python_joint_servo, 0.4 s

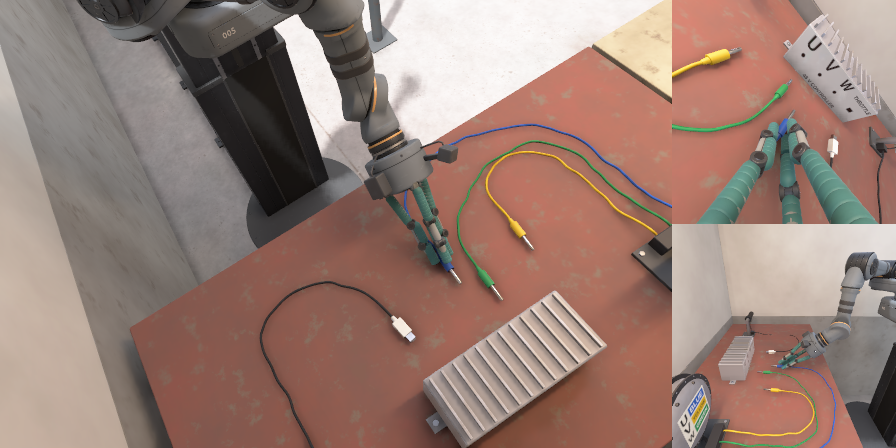R joints 64 -106 77 95 65 -53 96, 624 80 25, 77 -5 -63, 63 -5 77, 16. Torso joints 879. Camera 879 -147 789, -48 12 -87, 52 84 -16
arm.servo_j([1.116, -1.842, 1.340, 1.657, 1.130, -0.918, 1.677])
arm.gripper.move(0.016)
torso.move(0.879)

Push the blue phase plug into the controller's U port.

arm.servo_j([1.011, -1.716, 1.276, 1.610, 1.146, -0.828, 1.533])
arm.gripper.move(0.000)
